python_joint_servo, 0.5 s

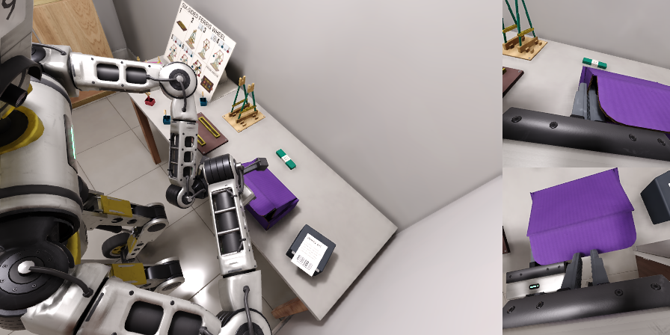R joints 67 38 -76 121 56 -89 61, 419 -90 146, 33 11 -94, 29 -96 0, 16. L joints 83 -8 -134 98 27 -105 144, 454 20 86, 90 28 -32, 29 -96 -1, 2. Torso joints 338. Base. Camera 249 -371 783, 31 46 -83, 91 -40 11
right.servo_j([1.166, 0.659, -1.321, 2.108, 0.979, -1.552, 1.068])
right.gripper.move(0.016)
left.servo_j([1.452, -0.145, -2.336, 1.705, 0.473, -1.839, 2.511])
left.gripper.move(0.002)
torso.move(0.338)
base.move(0.000, 0.000, 0.000)

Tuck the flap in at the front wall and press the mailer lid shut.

right.servo_j([1.148, 0.658, -1.335, 2.097, 0.960, -1.536, 1.066])
left.servo_j([1.460, -0.133, -2.318, 1.722, 0.484, -1.828, 2.506])
left.gripper.move(0.016)
